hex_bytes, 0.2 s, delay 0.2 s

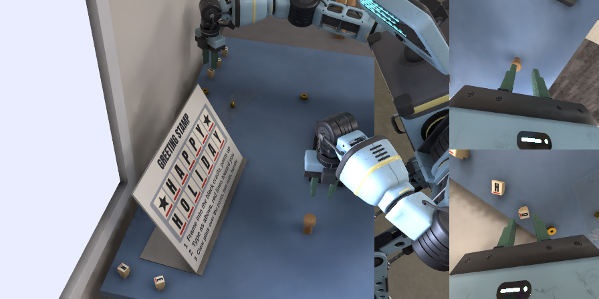R -30 969 1454, 0 100 -1, 65 0 -76, 35. L 265 903 789, 0 100 1, 99 0 -11, 32. Base. Camera 1033, 2 69 72, 100 -2 0

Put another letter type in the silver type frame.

80C80186A800800800AEA800800800800800800B5B800800800
